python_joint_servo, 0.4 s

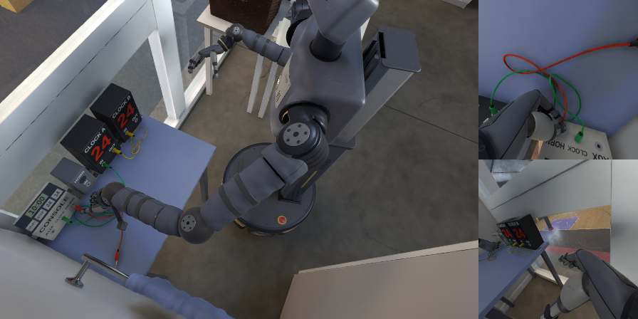R joints -16 19 23 106 79 -67 -1, 417 -269 91, 5 81 -58, 100 -7 0, 96, tips 15 -12 123, 21 106 124, 4 106 125, -13 107 122, -28 104 102. L joints 57 41 -79 59 53 -35 -110, 709 382 41, 85 37 -36, 16 48 86, 0, tips 15 -37 125, 16 -55 127, 7 -43 74, -10 -40 66, -22 -39 60. Torso joints 634. Base. Camera 232 559 1052, -2 -42 -91, -99 -14 9
right.servo_j([-0.272, 0.331, 0.398, 1.851, 1.377, -1.163, -0.009])
right.gripper.move(0.096)
right.move_thumb(0.015, -0.012, 0.123)
right.move_index(0.021, 0.106, 0.124)
right.move_middle(0.004, 0.106, 0.125)
right.move_ring(-0.013, 0.107, 0.122)
right.move_little(-0.028, 0.104, 0.102)
left.servo_j([0.991, 0.707, -1.386, 1.032, 0.927, -0.617, -1.913])
left.gripper.move(0.000)
left.move_thumb(0.015, -0.037, 0.125)
left.move_index(0.016, -0.055, 0.127)
left.move_middle(0.007, -0.043, 0.074)
left.move_ring(-0.010, -0.040, 0.066)
left.move_little(-0.022, -0.039, 0.060)
torso.move(0.634)
base.move(0.000, 0.000, 0.000)

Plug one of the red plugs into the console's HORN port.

right.servo_j([-0.271, 0.331, 0.397, 1.849, 1.377, -1.163, -0.009])
left.servo_j([0.997, 0.692, -1.385, 1.008, 0.939, -0.616, -1.929])
left.move_thumb(0.017, -0.060, 0.117)
left.move_index(0.020, -0.032, 0.117)
left.move_middle(0.007, -0.043, 0.071)
left.move_ring(-0.010, -0.040, 0.063)
left.move_little(-0.021, -0.039, 0.057)
